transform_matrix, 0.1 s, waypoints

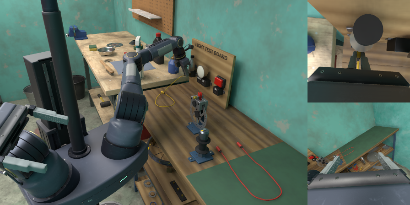R 284 -173 355, 66 69 -29, 64 -72 -26, 110. L -151 807 98, 13 35 -93, 94 -34 0, 11. Base. Camera 711 -287 664, -63 60 -49, 69 73 0
right matrix: 0.391 0.637 0.664 0.284 0.009 -0.725 0.689 -0.173 0.920 -0.264 -0.289 0.355; gripper: 0.110
left matrix: 0.314 0.941 0.128 -0.151 0.873 -0.339 0.351 0.807 0.374 0.002 -0.927 0.098; gripper: 0.011
base: 0.000 0.000 0.000

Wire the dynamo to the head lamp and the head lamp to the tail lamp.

right matrix: 0.392 0.636 0.664 0.284 0.008 -0.724 0.689 -0.173 0.920 -0.265 -0.289 0.355
left matrix: 0.308 0.944 0.121 -0.152 0.873 -0.331 0.358 0.806 0.378 -0.004 -0.926 0.098; gripper: 0.030
base: 0.000 0.000 -0.001
